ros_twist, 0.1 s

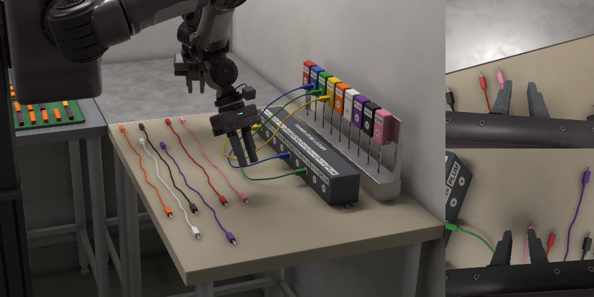R 455 -115 95, 16 -44 -88, -93 -36 1, 23. L 478 353 115, 17 44 -88, 93 -36 0, 23. Base. Camera -127 -1575 812, 31 86 -40, 94 -33 0

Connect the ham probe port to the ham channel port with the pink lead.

right_twist: {linear: {x: -0.043, y: -0.006, z: -0.075}, angular: {x: -0.01, y: -0.01, z: -0.70}}
right_gripper: {position: 0.023}
left_twist: {linear: {x: -0.082, y: 0.063, z: -0.124}, angular: {x: 0.00, y: 0.00, z: 0.70}}
left_gripper: {position: 0.023}
cmd_vel: {linear: {x: 0.000, y: 0.000}, angular: {z: 0.00}}
